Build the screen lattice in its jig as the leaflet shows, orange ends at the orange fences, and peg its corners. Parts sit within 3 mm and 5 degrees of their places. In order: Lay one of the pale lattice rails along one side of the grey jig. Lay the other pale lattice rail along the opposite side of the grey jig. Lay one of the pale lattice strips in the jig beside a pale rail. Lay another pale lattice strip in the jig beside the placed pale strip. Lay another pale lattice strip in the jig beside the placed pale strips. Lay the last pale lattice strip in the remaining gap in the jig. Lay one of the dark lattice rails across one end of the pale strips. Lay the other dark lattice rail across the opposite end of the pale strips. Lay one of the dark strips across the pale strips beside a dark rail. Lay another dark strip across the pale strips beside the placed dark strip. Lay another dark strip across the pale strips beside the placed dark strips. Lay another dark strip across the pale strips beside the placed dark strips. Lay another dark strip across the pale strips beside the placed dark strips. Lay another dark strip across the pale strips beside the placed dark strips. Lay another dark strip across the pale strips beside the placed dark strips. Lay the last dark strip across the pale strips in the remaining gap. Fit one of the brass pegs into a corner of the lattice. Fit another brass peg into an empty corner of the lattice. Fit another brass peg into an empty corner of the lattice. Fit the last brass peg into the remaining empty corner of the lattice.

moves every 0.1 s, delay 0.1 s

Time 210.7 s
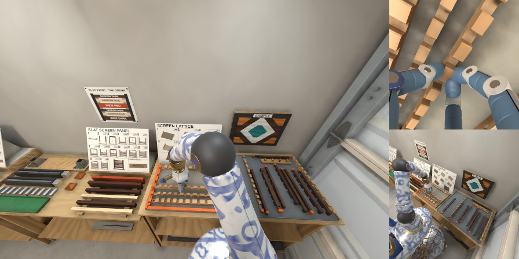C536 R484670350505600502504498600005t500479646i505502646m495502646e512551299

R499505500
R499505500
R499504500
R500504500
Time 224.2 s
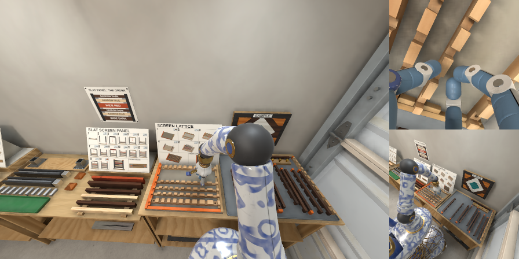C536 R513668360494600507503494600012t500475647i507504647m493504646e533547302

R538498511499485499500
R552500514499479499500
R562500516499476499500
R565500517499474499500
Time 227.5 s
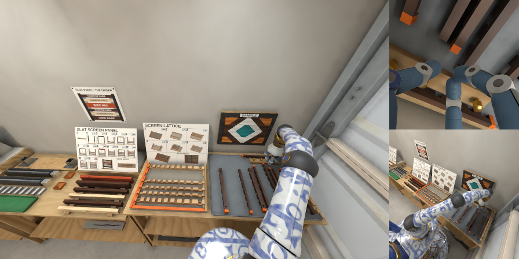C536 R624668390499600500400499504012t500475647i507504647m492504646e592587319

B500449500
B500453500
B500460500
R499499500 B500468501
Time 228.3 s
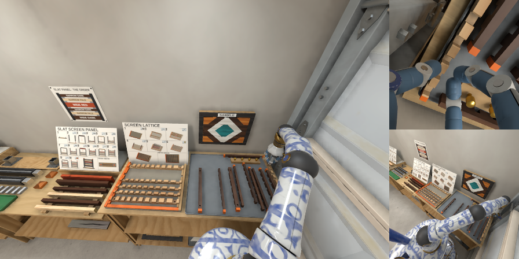C536 R624668390499600500400499504012t500475647i507504647m492504646e589587319

hold
hold
hold
R499503499
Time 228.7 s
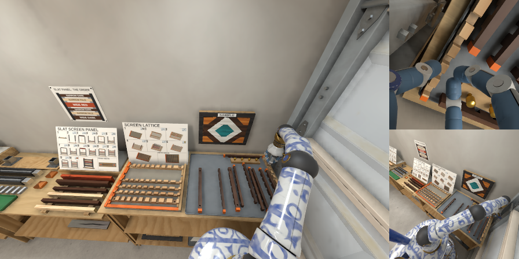C536 R624668390499600500400499504012t500475647i507504647m492504646e589587319

R499507498
R499511498
R499514498501501500500
R499516499
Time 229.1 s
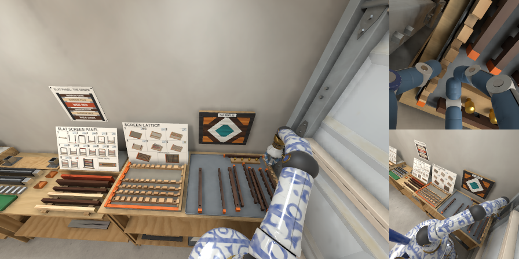C536 R624671389499600500400499504012t500475647i507504647m492504646e590587319

R499516499
R500513500
R500510500
R500505499
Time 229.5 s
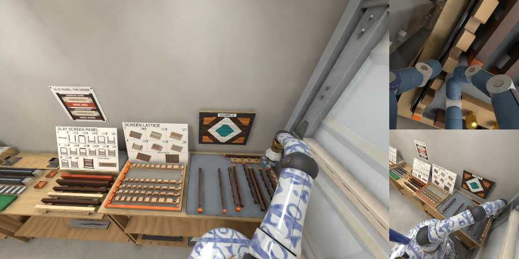C536 R624678389499600500400499505011t500475647i507504647m492504646e590589319

R500501497
R500500494i501501500
R500500493i501502501
R500500494i502502501
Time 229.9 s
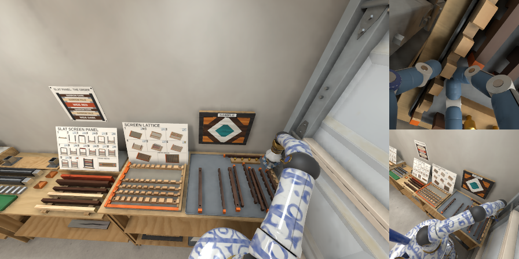C536 R623678388499600501400499505011t500475647i507504646m492504647e591588319

R500500496i502502501
Ri502502501
Ri502501501
R500500501i501500501m501500500
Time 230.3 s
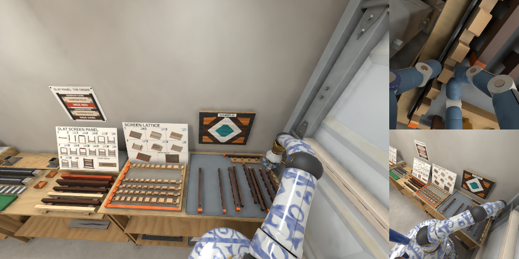C536 R623678386499600501400499505012t500475647i507505647m492504647e591586317

Ri501499500
Ri500498500
Ri499497499
Ri498497498
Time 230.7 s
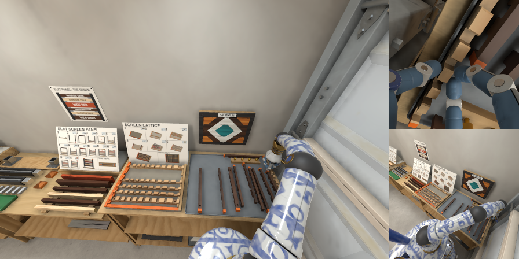C536 R623678387499600500400499505012t500475647i508504647m493504647e591587318

Ri497498498
Ri499500500
Ri500501500
Rt500505500i497500501m504498500
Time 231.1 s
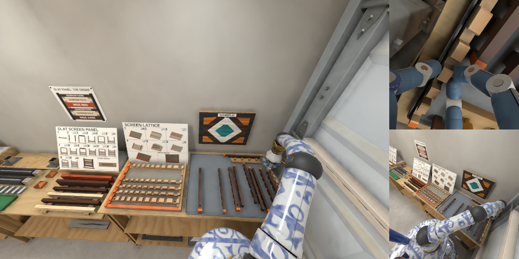C536 R623678387499600501400499505011t500475647i507503646m493504647e591587318

Rt500506500i496499500
Rt500502499i497500499m503499499
Rt500510495i486493490m514492490
Rt500519490i476487480m525486480
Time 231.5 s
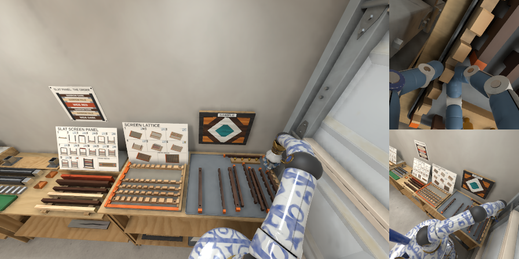C536 R623678387499600501400499505009t500478647i507503647m494503648e591587318

Rt500525486i470484473m530483472
Rt500524487m529484473
Rm529484474
R500499500
R500495500
R500487500
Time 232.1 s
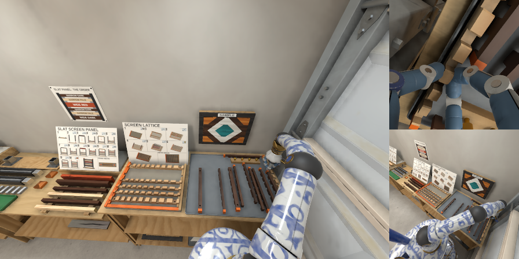C536 R623678387499600500400499505005t500480645i505502646m495502646e591586317

R500473500
R500462499
R499457499
R499461500
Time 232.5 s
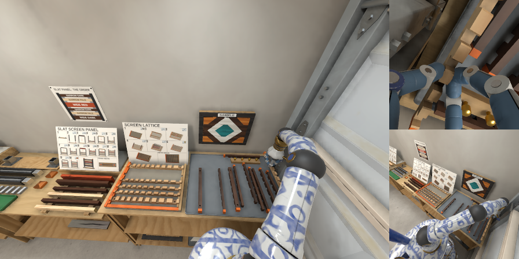C536 R624666387499600501400499505005t500480645i505502646m495502646e589580315

R499474501
R500487500
R500495500
hold
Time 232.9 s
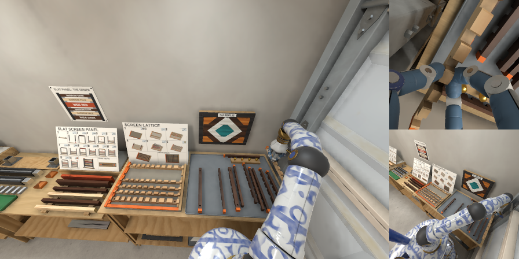C536 R623656387499600501400499505005t500480645i505502646m495502646e588578315

hold
R496500499499499500500
R488499498499497500500
R472499497500493500500
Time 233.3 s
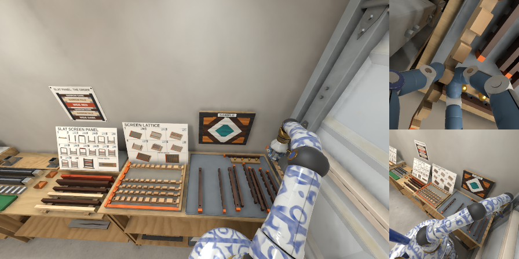C536 R623656386499600500400499504005t500480645i505502646m495502646e588578315

R455500496500488500500
R441500494499485501500
R434500493499483501500
R431499493499482501500
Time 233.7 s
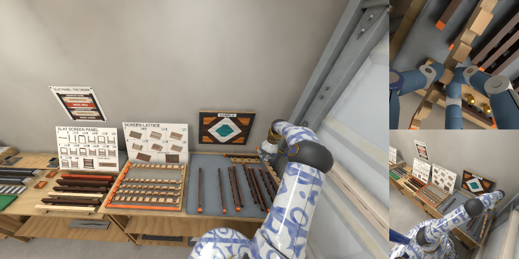C536 R606656385499600500401499489004t500480645i505502646m495502646e582568311

R432499493499482501500
R431499493499482501500
R431499493498482501500
R430500493498482501500
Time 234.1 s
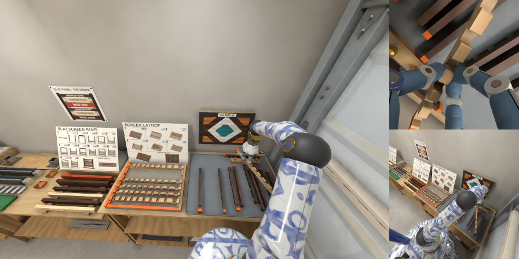C536 R573656381499600499408499460004t500480645i505502646m495502646e569557309

R431500493499482501500
R432499493499483500500
R431499493499483500500
R431500493499482501500
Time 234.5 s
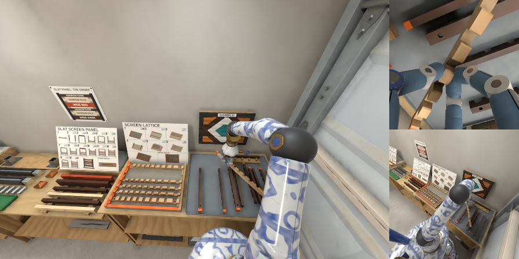C536 R547656378500600497420498440004t500480645i505502646m495502646e561555310

R431499493499482501500
R431499493499482500500
R430500493500482500500
R431500493500482500500
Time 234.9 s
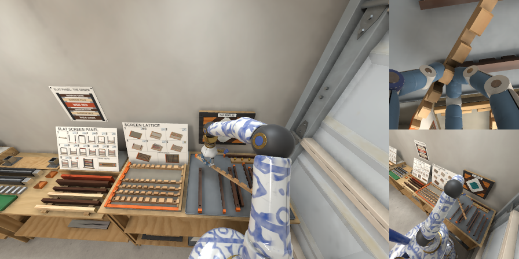C536 R518656375501600496438497422004t500480645i505502646m495502646e550555313

R431499493499482500500
R431500493499482500500
R431500493500482501500
R431500493500482501500
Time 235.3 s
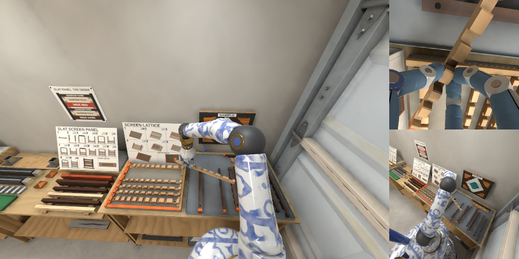C536 R489656372502600495461497408004t500480645i505502646m495502646e537560319

R433501493500483500500
R438503493500484500500
R446506493501486500500
R464506496501491500500
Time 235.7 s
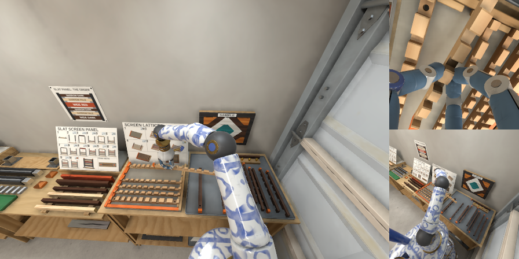C536 R458656369504600495488496401004t500480645i505502646m495502646e516572324

R482505498501495500500
R494503500
hold
R500500500
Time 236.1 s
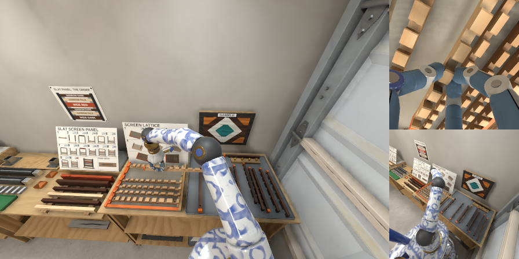C536 R451658368504600496495497400004t500480645i505502646m495502646e512575324

hold
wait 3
R501499500
hold
hold
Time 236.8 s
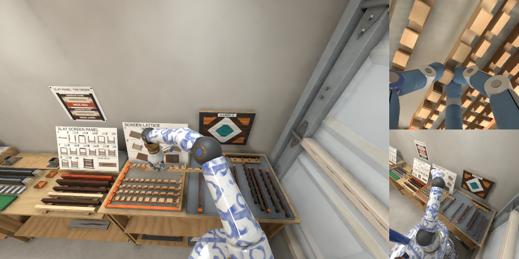C536 R451658368504600497494497400004t500480645i505502646m495502646e512575324

hold
B500502500
B500510499
B501521499
B501531499
